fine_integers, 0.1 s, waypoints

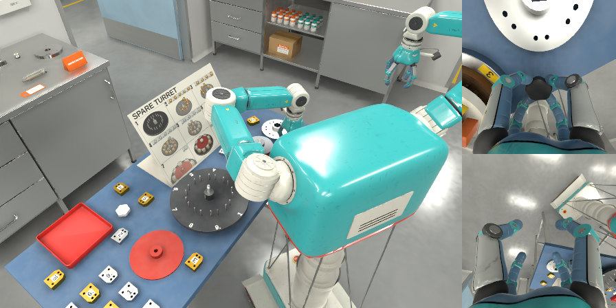R 278 -410 269, 0 0 -100, 0 100 0, 71, tips 0 -42 123, 42 0 123, 0 42 123, -42 0 123. L 357 -38 45, 0 0 -100, 65 -76 0, 32, tips 0 23 123, 23 0 122, 0 -23 122, -23 0 122. Base. Camera -421 544 908, 66 -28 -70, -40 -91 -2
27783,-41037,26902,-3,-31407,-8,7064,0,-4204,12328,4202,0,12329,0,4200,12330,-4202,0,12329,35671,-3817,4464,29428,10864,20,3188,0,2256,12252,2265,0,12225,0,-2272,12236,-2272,0,12210,0,0,0

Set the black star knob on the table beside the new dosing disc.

27748,-41022,26894,0,-31410,3,7048,0,-4184,12335,4247,0,12360,0,4245,12361,-4247,0,12360,35605,-3836,1846,29391,10887,39,1806,0,-547,10551,-1533,200,9525,0,1435,9587,1429,200,9610,-20,0,0
